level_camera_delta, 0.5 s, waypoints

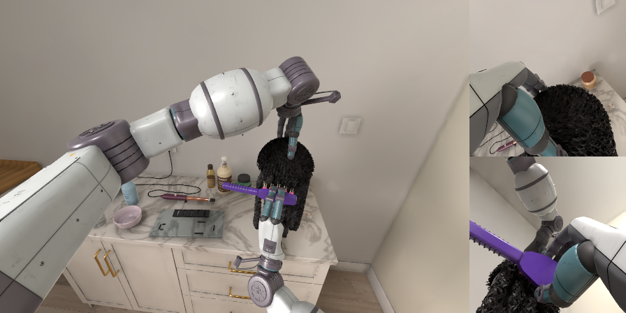R 129 416 491, 32 -34 88, -10 -94 -33, 53, tips 21 19 153, 30 92 155, 6 93 155. L 180 289 622, 1 100 1, -8 1 -100, 119, tips 22 12 151, 30 -129 154, 6 -131 154. Base. Head 6 29. Camera 750, 0 48 88, 100 0 0

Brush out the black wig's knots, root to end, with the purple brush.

R508555525501500500485t506553483i500465489m501479494 L497511498498501501488t494496501i499517504m501507502 B500500500
